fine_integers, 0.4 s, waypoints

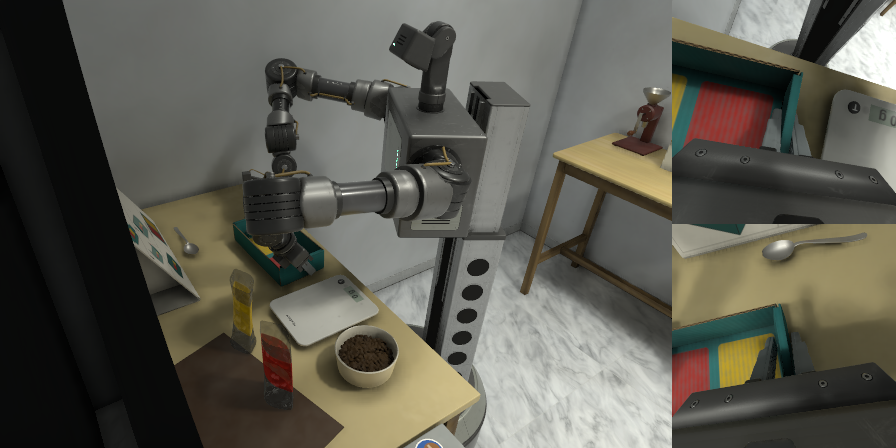R 529 -46 33, 51 35 -78, 56 -83 0, 21. L 351 133 20, -45 -31 -84, -56 83 0, 9. Base. Camera 341 1148 808, -5 -84 -54, -100 4 3
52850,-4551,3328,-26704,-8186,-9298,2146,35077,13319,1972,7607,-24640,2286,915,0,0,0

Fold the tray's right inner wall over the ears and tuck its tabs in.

52930,-4619,2911,-26698,-8176,-9340,20,35035,13269,1553,7504,-24325,2375,0,0,0,1
